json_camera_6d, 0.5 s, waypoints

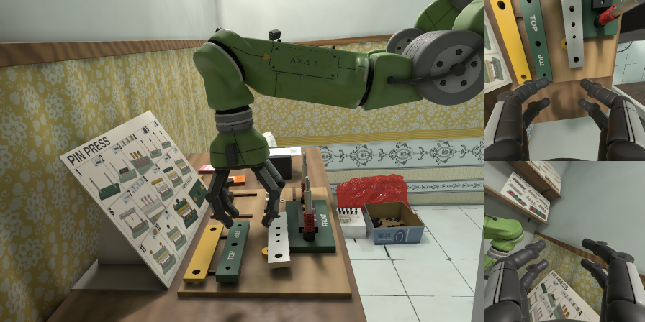R -33 -250 801, -60 -9 -79, -61 -58 54, 55, tips 18 -35 147, 18 35 147, -18 35 147, -18 -35 146. L 13 90 620, 15 95 28, 96 -7 -28, 48, tips 18 32 146, 18 -32 147, -18 -32 146, -18 32 146. Base. Camera 420, -9 -95 -31
{"right": {"position": [-0.033, -0.250, 0.801], "rotation": [0.511, -0.808, -0.293, -0.613, -0.581, 0.535], "gripper": 0.055, "thumb": [0.018, -0.035, 0.147], "index": [0.018, 0.035, 0.147], "middle": [-0.018, 0.035, 0.147], "ring": [-0.018, -0.035, 0.146]}, "left": {"position": [0.013, 0.090, 0.620], "rotation": [0.244, -0.311, 0.919, 0.958, -0.072, -0.279], "gripper": 0.048, "thumb": [0.018, 0.032, 0.146], "index": [0.018, -0.032, 0.147], "middle": [-0.018, -0.032, 0.146], "ring": [-0.018, 0.032, 0.146]}, "base": [0.000, 0.000, 0.000]}

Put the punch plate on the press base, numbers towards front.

{"right": {"position": [0.027, -0.170, 0.814], "rotation": [0.735, -0.601, -0.314, -0.627, -0.779, 0.025], "gripper": 0.055, "thumb": [0.018, -0.035, 0.147], "index": [0.018, 0.035, 0.147], "middle": [-0.018, 0.035, 0.147], "ring": [-0.018, -0.035, 0.146]}, "left": {"position": [0.042, 0.097, 0.727], "rotation": [0.096, -0.310, 0.946, 0.977, -0.152, -0.149], "gripper": 0.048, "thumb": [0.018, 0.032, 0.146], "index": [0.018, -0.032, 0.147], "middle": [-0.018, -0.032, 0.146], "ring": [-0.018, 0.032, 0.146]}, "base": [0.000, 0.000, 0.000]}
